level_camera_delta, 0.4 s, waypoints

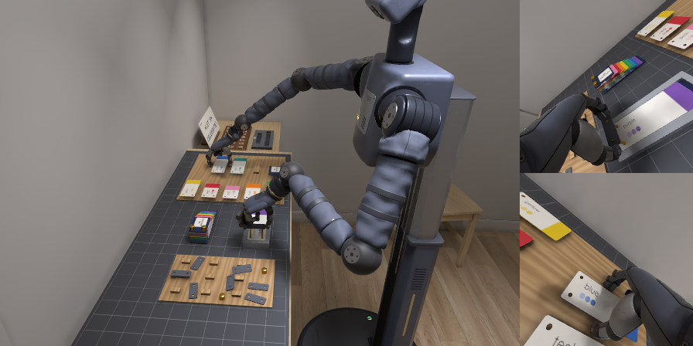R -176 773 1543, 0 100 0, -100 0 8, 67, tips 15 6 124, 24 88 126, 6 88 125, -10 40 66, -21 39 60. L -8 714 995, 0 100 0, 100 0 -9, 55, tips 16 -12 125, 24 -82 126, 6 -82 125, -10 -41 60, -22 -40 54. Base. Camera 802, 0 47 88, 100 0 0

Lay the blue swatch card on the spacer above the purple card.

R500499501500500500490t500506500i500496500m500495500r500500500l501500500 L500502500500500500485t500494500i500502500m500502500r500500501l500500500 B500500500
